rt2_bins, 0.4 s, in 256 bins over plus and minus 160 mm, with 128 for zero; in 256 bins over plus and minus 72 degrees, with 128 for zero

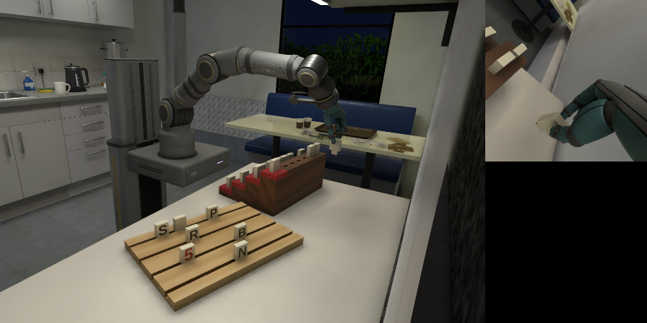R 632 44 1058, 21 -6 -98, 31 95 1, 4, tips 13 27 105, 13 50 106, 6 37 61. Base. Camera 848 -833 1274, -49 81 -32, 85 52 4

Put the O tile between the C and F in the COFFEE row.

0 82 170 141 129 128 190 253 128 128 128 128 128 128 128 128 128 128 128 128
